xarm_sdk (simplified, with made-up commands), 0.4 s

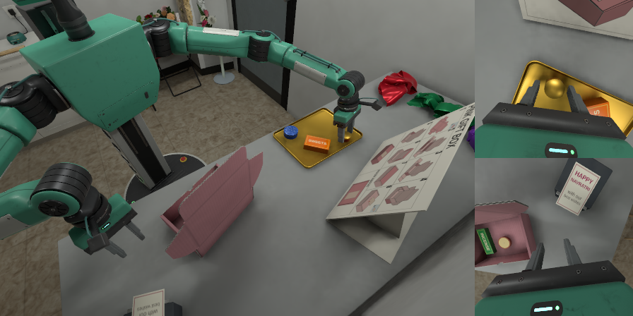R 584 -301 180, 18 0 -98, -2 -100 -1, 41. L 804 464 25, 21 -2 -98, -9 -100 0, 57. Base. Camera 933 -253 695, -46 44 -77, 77 63 -9
right.set_servo_cartesian([584.5, -301.3, 180.3, -179.6, -10.3, -1.1])
right.set_gripper_position(313)
left.set_servo_cartesian([804.3, 464.3, 25.4, 179.9, -12.2, -5.3])
left.set_gripper_position(441)
base.move(0.0, 0.0, 0.0)

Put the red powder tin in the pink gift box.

right.set_servo_cartesian([584.2, -301.0, 180.4, -179.6, -10.3, -1.1])
left.set_servo_cartesian([804.5, 464.6, 25.4, 179.8, -12.2, -5.3])
left.set_gripper_position(331)
base.move(0.1, 0.1, 0.0)
